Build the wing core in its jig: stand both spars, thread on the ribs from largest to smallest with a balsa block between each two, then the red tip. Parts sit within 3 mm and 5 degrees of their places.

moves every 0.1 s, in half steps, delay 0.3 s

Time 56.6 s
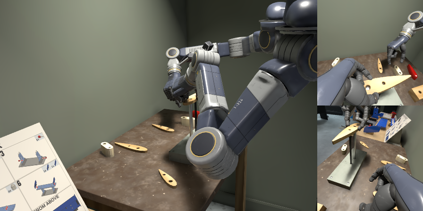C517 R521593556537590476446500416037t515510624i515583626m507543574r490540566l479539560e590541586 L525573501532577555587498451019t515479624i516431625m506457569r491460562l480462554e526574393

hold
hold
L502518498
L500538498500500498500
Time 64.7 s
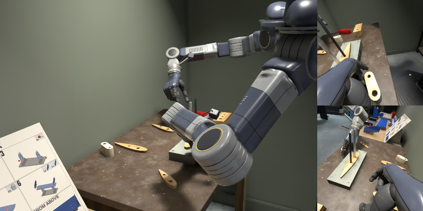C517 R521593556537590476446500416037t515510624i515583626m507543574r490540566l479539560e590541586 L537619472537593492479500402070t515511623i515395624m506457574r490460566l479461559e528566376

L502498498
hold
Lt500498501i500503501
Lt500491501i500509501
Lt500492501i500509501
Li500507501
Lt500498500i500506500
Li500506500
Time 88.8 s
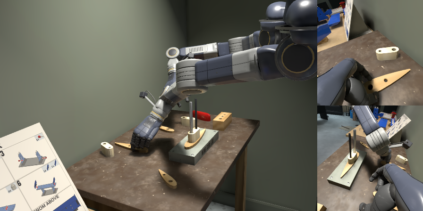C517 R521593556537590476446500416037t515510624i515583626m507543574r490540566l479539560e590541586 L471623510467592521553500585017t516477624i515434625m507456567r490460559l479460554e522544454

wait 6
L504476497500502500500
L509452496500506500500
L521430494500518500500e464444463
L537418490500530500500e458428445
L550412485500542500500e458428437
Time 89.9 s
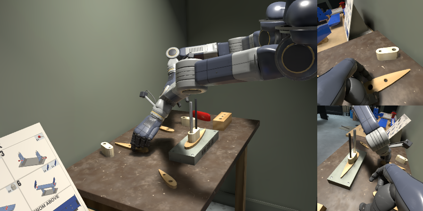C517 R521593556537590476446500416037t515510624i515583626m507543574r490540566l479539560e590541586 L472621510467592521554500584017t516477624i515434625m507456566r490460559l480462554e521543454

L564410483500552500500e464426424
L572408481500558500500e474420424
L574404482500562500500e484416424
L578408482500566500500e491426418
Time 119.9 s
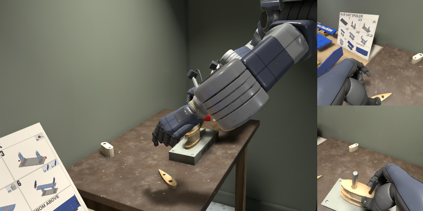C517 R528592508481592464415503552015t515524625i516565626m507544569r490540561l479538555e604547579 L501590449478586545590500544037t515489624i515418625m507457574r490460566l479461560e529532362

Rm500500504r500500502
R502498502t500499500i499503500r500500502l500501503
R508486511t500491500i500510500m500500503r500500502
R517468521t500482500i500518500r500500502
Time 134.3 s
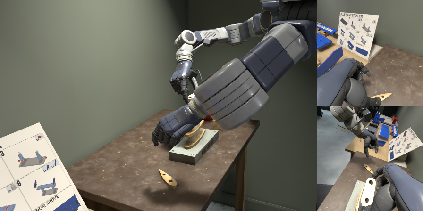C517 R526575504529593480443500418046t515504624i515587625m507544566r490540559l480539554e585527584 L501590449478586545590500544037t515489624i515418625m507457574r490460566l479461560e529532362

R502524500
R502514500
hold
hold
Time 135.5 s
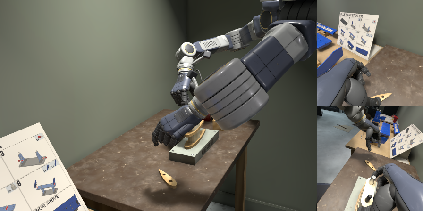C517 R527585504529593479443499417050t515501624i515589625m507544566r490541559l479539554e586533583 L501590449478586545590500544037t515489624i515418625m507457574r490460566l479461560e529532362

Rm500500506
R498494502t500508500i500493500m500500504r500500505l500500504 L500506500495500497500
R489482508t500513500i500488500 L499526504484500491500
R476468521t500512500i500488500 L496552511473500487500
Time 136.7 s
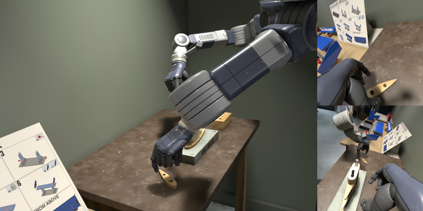C517 R522579527528594479440500420029t515516624i515578625m507543573r490540565l479539558e593529585 L500613451493599515590500544037t515489624i515418625m507457574r490460566l479461560e519540381

R540540604502506502500e546510495
R542538604502506502500e538508494
R544538601502508500500e527508494
R543538599502508500500e517508494
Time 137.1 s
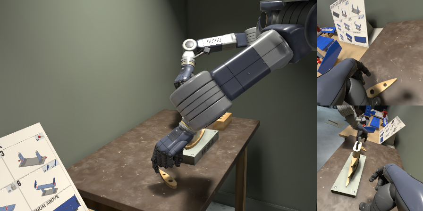C517 R531587551525594478435499424036t515512624i515582626m507543574r490541566l479539560e608532585 L500613451493599515590500544037t515489624i515418625m507457574r490460566l479461560e519540382

R541536598504506501500e509506496
R535532589504506501500e500504498
R526524568e494504499
R519514541502502500500e492502502
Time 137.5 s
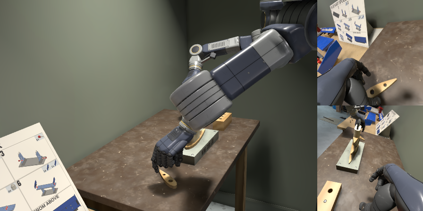C517 R540596574523595477431499428036t515512624i515582626m507543574r490541566l479539560e615534584 L500613451492599515590500544037t515489624i515418625m507457574r490460566l479461560e519540382

R510506516e496500501
hold
R502498498
hold
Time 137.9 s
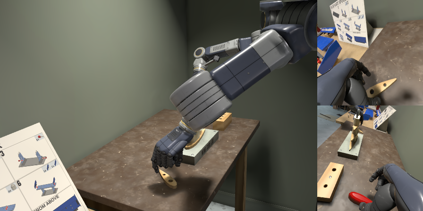C517 R545601587522595478429500430036t515512624i515582626m507543574r490541566l479539560e615535584 L500613451492599515590500544037t515489624i515418625m507457574r490460566l479461560e519540382

L502506500t500494500i500505500
L502526500
L502542498i500505500
L501544496t500496500i500505500
L500534498i500505500e504512507
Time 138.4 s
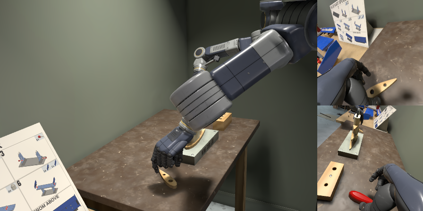C517 R545601587522595478429500429036t515512624i515582626m507543574r490541566l479539560e615535584 L500614451492599515590500544035t515488624i515419625m507457574r490460566l479461560e519541382

L502516498t500496500i500505500e499504506
L502504498t500496500i500505500e498500502
L502500498t500496500i500505500
Lt500495500i500505500
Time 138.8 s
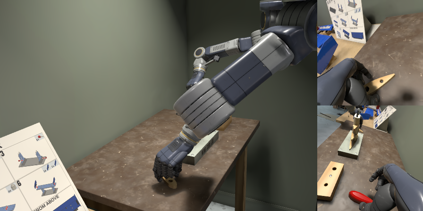C517 R545601587522595478429500429036t515512624i515582626m507543574r490541566l479539560e615535584 L500622451492599515590500544025t515482624i515426625m507457574r490460566l479461560e521545383

Lt500495500i500505500
Lt500495500i500505500
Lt500495500i500505500
Lt500494500i501505500
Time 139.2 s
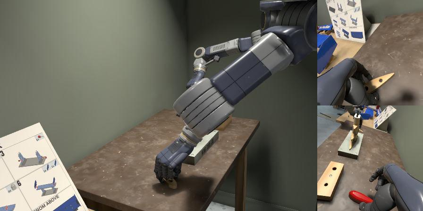C517 R546601587522595478429500430036t515512624i515582626m507543574r490541566l479539560e615535584 L500623451493599515590500544019t515479625i515431625m507457574r490460566l479461560e520545383

Lt500494500i500501500
Lt500494498i501505498
Lt501488497i502511497m500500497r500499498l500500498
Lt501484495i502517494r500500497l501500497
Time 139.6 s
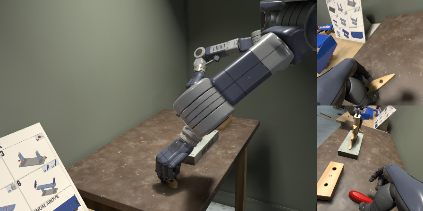C517 R545601587522595478429500429036t515512624i515582626m507543574r490541566l479539560e615535584 L500623451493599515590500544013t515475625i515436626m507457574r490460566l479461560e520544383

Li502516495m500500497r500500497
Lt501483495m500500497r500500497l501499497
Ll501501498
hold
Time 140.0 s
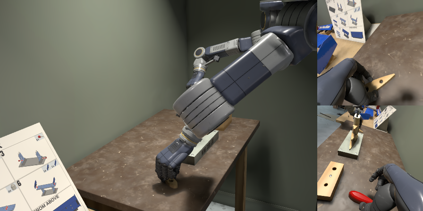C517 R545601587522595478429500430036t515512624i515582626m507543574r490541566l479539560e615535584 L500623451493599515590500544011t515473624i515438625m507457572r490460563l479461557e520544383

Lt501484496i503516495l501501499
hold
hold
hold
hold
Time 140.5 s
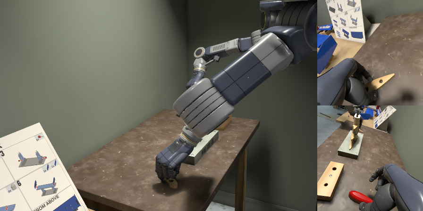C517 R545601587522595478429500430036t515512624i515582626m507543574r490541566l479539560e615535584 L500623451493599515590500544011t515473624i515437625m507457569r491460561l480462555e520545383

hold
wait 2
L502476500
L505446505500502500500
L512418518500510500500e482464500
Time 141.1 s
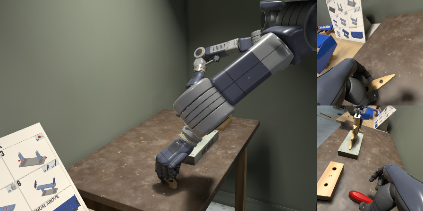C517 R545601587522595478429500430036t515512624i515582626m507543574r490541566l479539560e615535584 L500623451492599515590500544011t515473624i516437625m507457569r491460561l480462555e520545383

L519398533500520500500e473452510
L524388546500526500500e473452518
L528388553500530500500e473452526
L530390557500532500500e472450532
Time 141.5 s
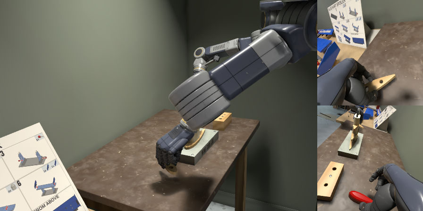C517 R545601587522595478429500429036t515512624i515582626m507543574r490541566l479539560e615535584 L502609454493599516592500539011t515473624i516437625m507457569r491460561l480462555e518540383

L531394559500534500500e473450536
L534398564502536500500e476452544
L540408573502540500500e478454550
L547430588500550500500e483464563
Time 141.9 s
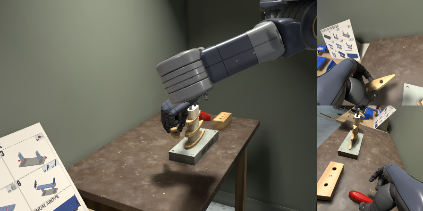C517 R545601587522595478429500430036t515512624i515582626m507543574r490541566l479539560e615535584 L508585467497599516598500517011t515473624i516437625m507457569r491460561l480462555e512529388

L551454600500556500500e488476568
L551482600502556500500e492488561
L546506593502552500500e497500556
L532522563502536500500e502512538
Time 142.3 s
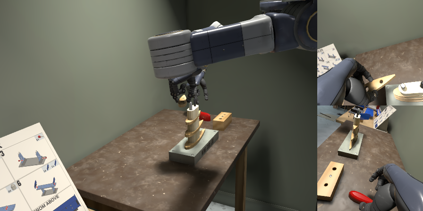C517 R545601587522595478429500430036t515512624i515582626m507543574r490541566l479539560e615535584 L517567485503599516599500483011t515473624i516437625m507457569r491460561l480462555e507520400

L517528531502518500500e501514516
L508522509502508500500
hold
hold
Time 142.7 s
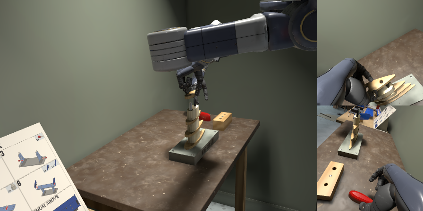C517 R545601587522595478429500430036t515512624i515582626m507543574r490541566l479539560e615535584 L526569502508599514588500452011t515473624i516437625m507457569r491460561l480462555e506519413

hold
L500502498500492500500
L497504496498484502500
L499506496496484503500
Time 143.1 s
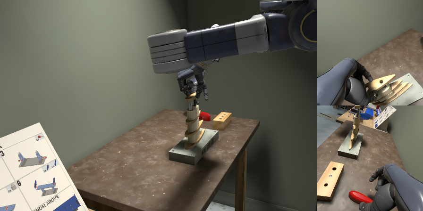C517 R545601587522595478429500430036t515512624i515582626m507543574r490541566l479539560e615535584 L526570503508599515587500450011t515473624i516437625m507457569r491460561l480462555e507520413

L499510496496486501500
L499510496498492500500
L501508496
L502508498
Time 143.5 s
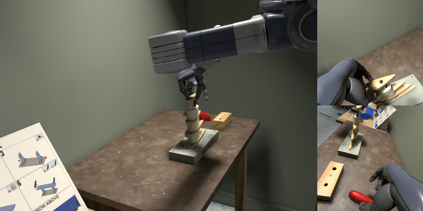C517 R545601587522595478429500429036t515512624i515582626m507543574r490541566l479539560e615535584 L525572503506599514591500459011t515473624i516437625m507457569r491460561l480462555e507521416

L502508498
hold
hold
L502500498
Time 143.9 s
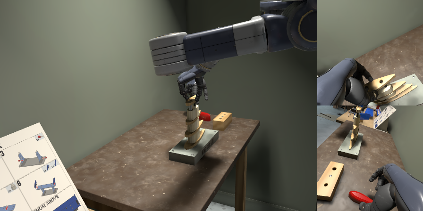C517 R545601587522595478429500430036t515512624i515582626m507543574r490541566l479539560e615535584 L525574503506599513592500461011t515473624i516437625m507457569r491460561l480462555e507522418

hold
hold
L504512499498506500500
L504524501496510503500
L504526501496508503500e501502506
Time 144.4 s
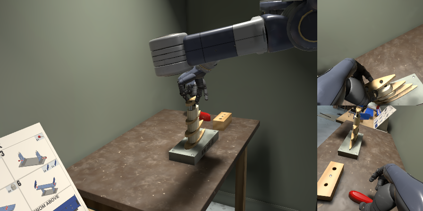C517 R545601587522595478429500430036t515512624i515582626m507543574r490541566l479539560e615535584 L525575503506599513592500461011t515473624i516437625m507457569r491460561l480462555e507522418

L504520499498506500500
L502510500
hold
hold
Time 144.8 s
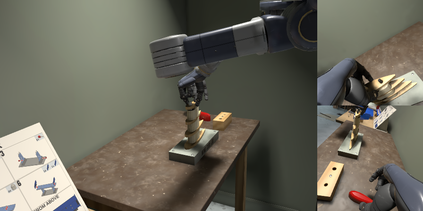C517 R545601587522595478429500430036t515512624i515582626m507543574r490541566l479539560e615535584 L526579503505599511590500457011t515473624i516437625m507457569r491460561l480462555e507523418

L501500496t501492498i501508498l500501500
Lt499500500i500501500l500500499
Lt500502500i500499500l500499500
Lt500502500i500497500l500499500
Lt500503500i500496500
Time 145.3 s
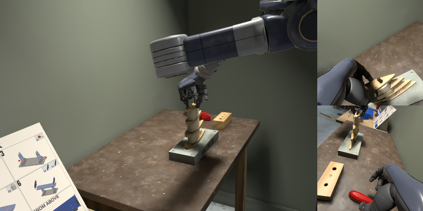C517 R545601587522595478429500430036t515512624i515582626m507543574r490541566l479539560e615535584 L526580503505599511589500455012t515474624i516437626m507457569r491460561l479462555e507523418

Lt500506500i500491500m500500501r500500501l500500501
Lt500504500i499493500m500500502r500500502l500500503
Lm500500504
L504496497r500500502l500500503
Lm499500503r500500502
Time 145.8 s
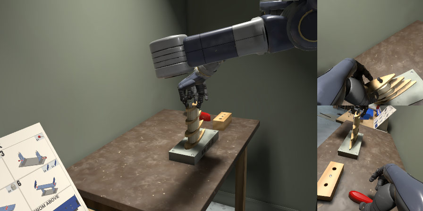C517 R545601587522595478429500430036t515512624i515582626m507543574r490541566l479539560e615535584 L526580503506599510589500455019t515478624i516431626m507457569r490460561l479461555e507524418

hold
Lm500500501r500500502l500500501
hold
hold
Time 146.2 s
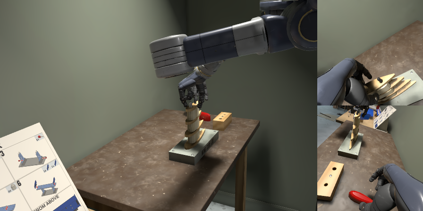C517 R545601587522595478429500429036t515512624i515582626m507543574r490541566l479539560e615535584 L526580503506599511589500455023t515480624i515427626m506457574r491460564l479461559e507523418

R499514496 L502480498
R499528496 L500458492
R500532498 L497446468504500499500e495476466
R502528498500500502500 L494444440507500496500e495474427
R501516496 L491456410509500494500e503484385
L489474390511500494500e523502354
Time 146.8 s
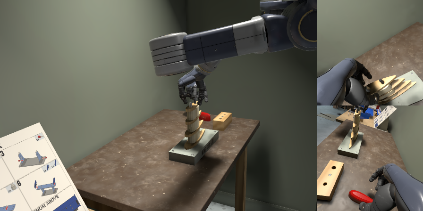C517 R545605587522595478429500430036t515512624i515582626m507543574r490541566l479539560e614537583 L526575503506599511589500455023t515480624i515427626m506457574r491460566l479461559e507522417

L488486382513500493500e547506333
L488490382513500493500e575508323
L488492384513500493500e607502328
L489492388513500495500e634474339
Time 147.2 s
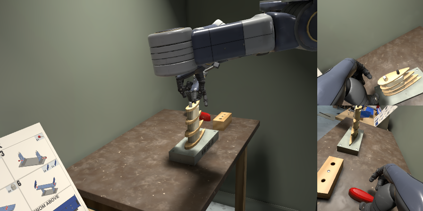C517 R545609587521595478429500430036t515512624i515582626m507543574r490541566l479539560e613539582 L524566485509598517590500455023t515480624i515427626m506457574r491460566l479461559e509519393

L489492388511500496500e654430357
L489494388511500494500e671414389
L487494390512500491500e672424425
L486492395513498493500e662446456
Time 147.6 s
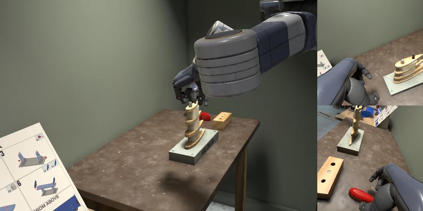C517 R545609587521595478429500430036t515512624i515582626m507543574r490541566l479539560e613539582 L521564461513595527589501455023t515480624i515427626m506457574r491460566l479461559e531517355

L488492413509498496500e621464481
L491494438507500496500e578490492
L495498464e538506498
Le514506497
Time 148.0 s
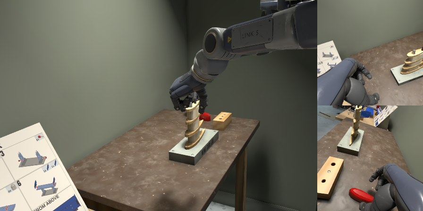C517 R545609587521595478429500430036t515512624i515582626m507543574r490541566l479539560e613539582 L519563437518592536590500456023t515480624i515427626m506457574r491460566l479461559e568501338

hold
hold
hold
hold
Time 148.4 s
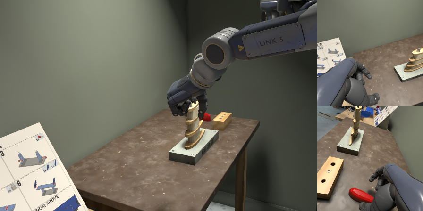C517 R545609587521595478429500430036t515512624i515582626m507543574r490541566l479539560e613539582 L518562428519590539590500456023t515480624i515427626m506457574r491460566l479461559e580501337

R504514499t500506500i500495500
R504530499
R502540500i500495500
R502540502t500504500i500495500
R502534500t500504500i500495500e487510497
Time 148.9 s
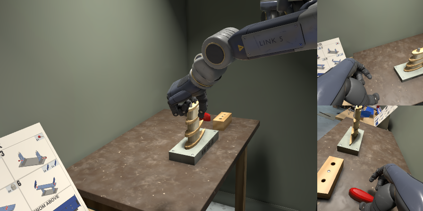C517 R545610587521595478429500430034t515513624i515581626m507543574r490541566l479539560e613539582 L518562429519590539590500456023t515480624i515427626m506457574r491460566l479461559e579501337

R502522500i500494500
R502510500t500504500i500494500
R502502498500502500500t500504500i500494500
Rt500504500i500494500
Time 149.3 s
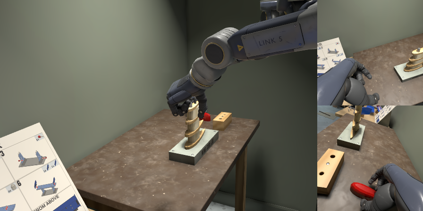C517 R545618587522595478429500430024t516519625i515574626m507543574r490541566l479539560e610543581 L518562429519590539590500456023t515480624i515427626m506457574r491460566l479461559e579501337

Rt499505500i500494500
Rt499505500i500494500
Rt500502500i500498500
Rt501506499i501493498m500500499r500500499l500500499
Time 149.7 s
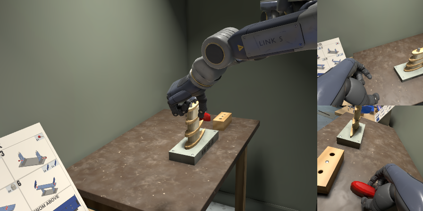C517 R545620587522595478429500430016t516523625i515567626m507543574r490541566l479539560e609544581 L518562429519590539590500456023t515480624i515427626m506457574r491460566l479461559e579501337

Rt501513496i502486495m500500497r500500497l500500497
Rt501518495i503482494l501500497
Rm500500497r500500497
Rt502519495i503483494m500500497r500500497l501501497
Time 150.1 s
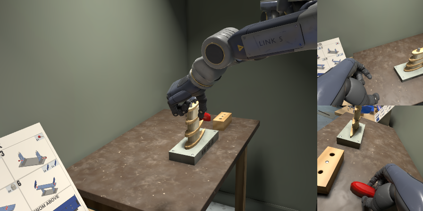C517 R545620587521595478429500430013t515526625i515563626m507543574r490541566l479539559e609544581 L518562429519590539590500456023t515480624i515427626m506457574r491460566l479461559e579501337

Rm500500497
Rm500500497r500500498l501499498
hold
hold
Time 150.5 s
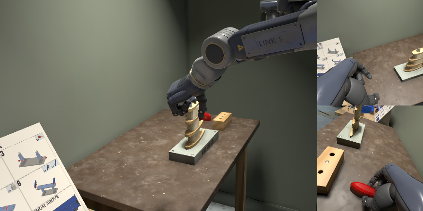C517 R545620587521595478429500430011t515526624i516562625m507544569r490541561l479540555e609544581 L518562429519590539590500456023t515480624i515427626m506457574r491460566l479461559e579501337

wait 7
R502478498
R500452490500504500500
R495430468500514500500e550476504
R491418447500524500500e566474501
R487418427500532500500e572478493
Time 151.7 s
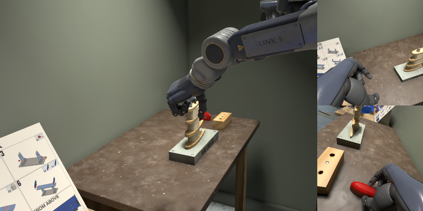C517 R545618587522595478428500430011t515526624i516562625m507544568r491540560l480539554e610543581 L518562429519590539590500456023t515480624i515427626m506457574r491460566l479461559e579501337

R482422414500538500500e569480488
R481426408500542500500e561478487
R480426406498542500500e551470491
R482426406498542500500
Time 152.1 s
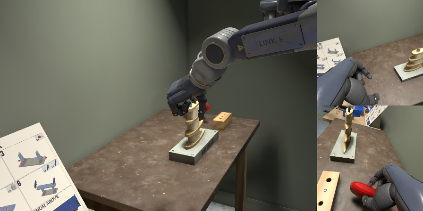C517 R543602576518595475418500443011t515526624i516562625m507544568r491540560l480539554e624538581 L518562429519590539590500456023t515480624i515427626m506457574r491460566l479461559e579501337

R482428406498542500500
R483430408498540500500
R484434411498538500500
R483438410498538500500e468490515
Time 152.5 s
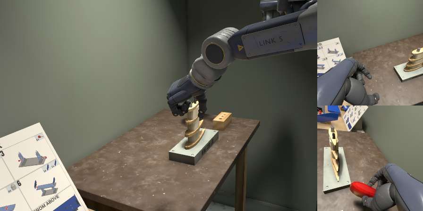C517 R538586556509595471404501472011t515526624i516562625m507544568r491540560l480539554e635531579 L518562429519590539590500456023t515480624i515427626m506457574r491460566l479461559e579501337

R483442408498540500500e446528515
R482450412498542500500e410530521
R482462414500542500500
R482474414500540500500
